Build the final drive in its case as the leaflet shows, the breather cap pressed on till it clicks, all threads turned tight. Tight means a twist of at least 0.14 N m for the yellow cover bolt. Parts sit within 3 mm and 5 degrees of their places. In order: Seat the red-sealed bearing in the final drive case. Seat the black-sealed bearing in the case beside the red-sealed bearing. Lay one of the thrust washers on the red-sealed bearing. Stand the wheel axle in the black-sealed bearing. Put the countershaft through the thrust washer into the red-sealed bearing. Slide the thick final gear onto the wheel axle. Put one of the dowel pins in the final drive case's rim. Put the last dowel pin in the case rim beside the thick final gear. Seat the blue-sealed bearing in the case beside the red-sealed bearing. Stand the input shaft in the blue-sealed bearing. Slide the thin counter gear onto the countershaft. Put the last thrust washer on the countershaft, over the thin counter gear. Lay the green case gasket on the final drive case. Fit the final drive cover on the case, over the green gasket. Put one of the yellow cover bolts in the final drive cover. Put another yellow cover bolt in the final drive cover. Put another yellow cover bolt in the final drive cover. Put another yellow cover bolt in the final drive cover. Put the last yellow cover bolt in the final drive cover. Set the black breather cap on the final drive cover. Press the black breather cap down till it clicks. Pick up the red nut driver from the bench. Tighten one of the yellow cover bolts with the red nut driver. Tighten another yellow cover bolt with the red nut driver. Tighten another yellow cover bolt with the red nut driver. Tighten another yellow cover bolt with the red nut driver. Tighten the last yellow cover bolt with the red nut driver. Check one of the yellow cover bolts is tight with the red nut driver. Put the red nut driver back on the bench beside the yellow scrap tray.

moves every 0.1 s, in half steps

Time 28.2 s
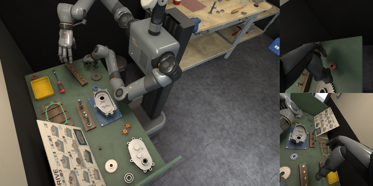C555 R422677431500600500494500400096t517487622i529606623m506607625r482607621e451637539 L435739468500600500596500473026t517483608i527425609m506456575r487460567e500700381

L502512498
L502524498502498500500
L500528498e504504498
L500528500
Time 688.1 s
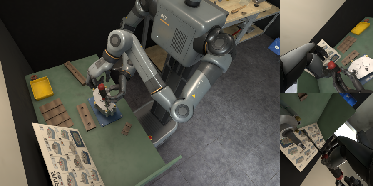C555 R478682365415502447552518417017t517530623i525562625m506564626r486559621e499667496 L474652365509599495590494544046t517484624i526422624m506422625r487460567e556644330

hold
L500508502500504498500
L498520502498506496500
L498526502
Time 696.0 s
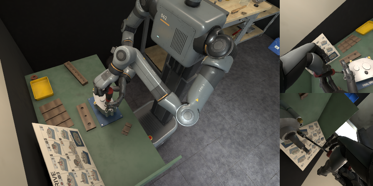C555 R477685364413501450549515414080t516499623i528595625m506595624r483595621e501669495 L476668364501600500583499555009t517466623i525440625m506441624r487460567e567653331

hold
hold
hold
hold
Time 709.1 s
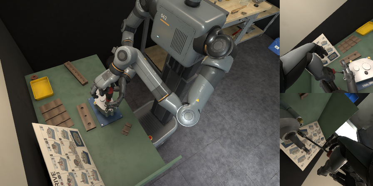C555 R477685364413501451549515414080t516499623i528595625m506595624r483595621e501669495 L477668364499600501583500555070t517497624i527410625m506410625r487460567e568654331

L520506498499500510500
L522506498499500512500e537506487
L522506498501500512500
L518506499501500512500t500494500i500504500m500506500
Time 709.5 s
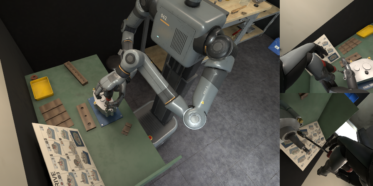C555 R477685364413501450549515414080t516499623i528595625m506595624r483595621e501669495 L481669364491600501583507555070t517497624i527410625m506410625r487460567e576655329

L514504501501500508500t500488500i499509500m500511500
L508502501500500504500i499510500m500511500
L502500500500500502500t500496500i500504500m500505500
Lt500497500i500504500m500503500
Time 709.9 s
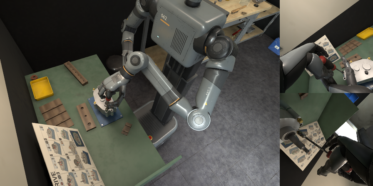C555 R477685364413501450549515414080t516499623i528595625m506595624r483595621e501669495 L483670364486599501583511555050t517487624i527419625m506421625r487460567e580656328

Lt500498500i500502500r500500499
Lt500499500m500502500
Lt500495500i499507500m500507500
Lt500490500i499512500m500512500
Lt500489500i499513500m500512500r500500501
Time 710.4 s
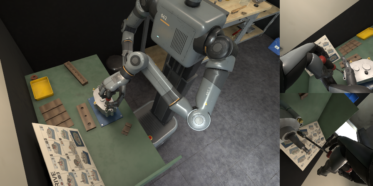C555 R477685364413501451549515414080t516499623i528595625m506595624r483595621e501669495 L483670364486599501583511555038t517482624i526427625m506428625r487460566e580656328

Lt500489500i499514499m500512500
Lt500490500i499508499m500506500
Lt500490500i499507500m500506500
Lt500494498i500505499m500504498r500500499
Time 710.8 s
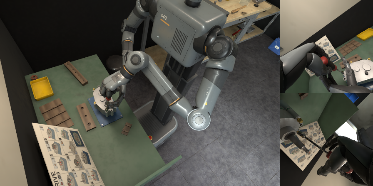C555 R478685364413500451549515414080t516499623i528595625m506595624r483595621e501669495 L483668364486599501583511555021t517474625i525436625m506436626r487460567e579656328

Lt501487496i499510497m500509496r500500497
Lt502481494i499512496m500511496
Li499513497m500511497r500500497
Lm500507498r500500497
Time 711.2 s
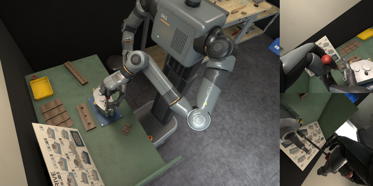C555 R478685364413500451549515414080t516499623i528595625m506595624r483595621e501669495 L483668364486599501582511555011t516468622i525436625m506446622r487460564e579656328

Lr500500497
Lt503489497i499514496r500500497
Lt500507504i500495501m500492503r500500505
Lt499509504
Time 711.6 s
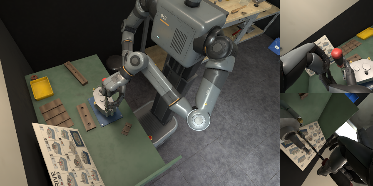C555 R477685364413501451549515414080t516498623i528595625m506595624r483595621e501669495 L483670364487599501583511555000t518458620i524445624m506447622r487460562e580656328

Lr500500505
hold
hold
hold
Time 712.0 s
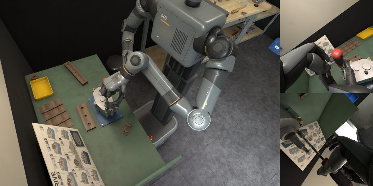C555 R477685364413501450549515414080t516498623i528595625m506595624r483595621e501669495 L483670364486599501583511555008t517466623i525441625m506441624r487460567e580656328

hold
Lt500501500i500499500m500499500
Lt500507500i501493500m500493500
Lt500513500i501488500m500488500
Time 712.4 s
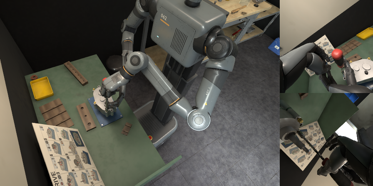C555 R477685364413501451549515414080t516498623i528595625m506595624r483595621e501669495 L483670364487599501583511555011t517467623i525439625m506439624r487460567e580656328

Lt500517500i502484500m500484500
Lt500518500i502482500m500482500
Lt500516500i501484500m500484500
Li501490500m500490500
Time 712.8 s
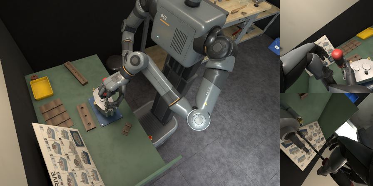C555 R477685364413501451549515414080t516498623i528595625m506595624r483595621e501669495 L483670364487599501583511555052t517487624i527419625m506419624r487460567e580656328

hold
hold
hold
hold
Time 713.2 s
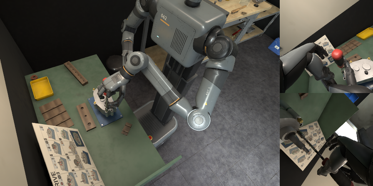C555 R477685364413501450549515414080t516498623i528595625m506595624r483595621e501669495 L483670364486599501583511555062t517492623i527414625m506414624r487460567e580656328

L500500502498504500500
L498500506496510498500
L495502512494518496500
L493502516490528493500
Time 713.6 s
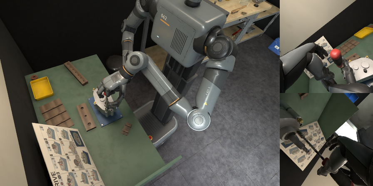C555 R477685364413501451549515414080t516498623i528595625m506595624r483595621e501669495 L482670365488599499587511549062t517493623i527414625m506414624r487460567e579655327

L492502521487536491500
L490502523485542491500
L490502525485544491500
L490502525485544491500
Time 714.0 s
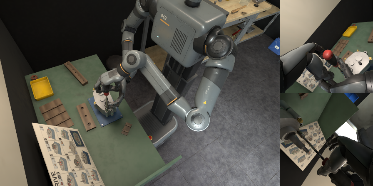C555 R477685364413501451549515414080t516498623i528595625m506595624r483595621e501669495 L481670370494599491598508519062t517493623i527414625m506414624r487460567e575651325

L492502525487540491500
L492502523489536491500
L493500517490528493500
L495500512494520496500e486482493
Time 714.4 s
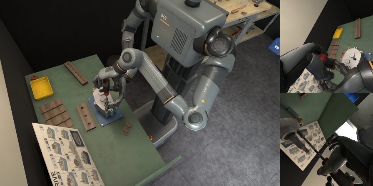C555 R477685364413501451549515414080t516498623i528595625m506595624r483595621e501669495 L479671374497598482600502492062t517493623i527414625m506414624r487460567e571646323

L500502506498510498500
hold
L502500500500500500500
hold
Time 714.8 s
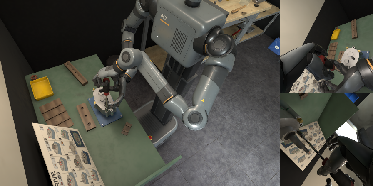C555 R477685364413501451549515414080t516498623i528595625m506595624r483595621e501669495 L479671375497598482599501487062t517493623i527414625m506414624r487460567e570645322

hold
hold
hold
hold
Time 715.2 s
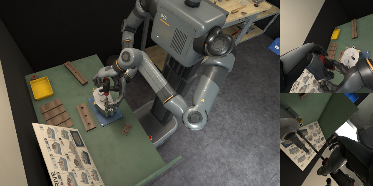C555 R477685364413501451549515414080t516498623i528595625m506595624r483595621e501669495 L479671375497598481599501487062t517493623i527414625m506414624r487460567e570645322

hold
hold
hold
hold
hold
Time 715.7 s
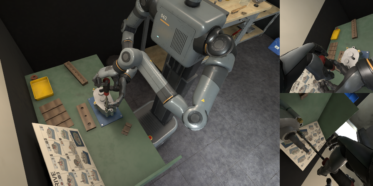C555 R477685364413501450549515414080t516498623i528595625m506595624r483595621e501669495 L479671375497598482599501487062t517493623i527414625m506414624r487460567e570645322

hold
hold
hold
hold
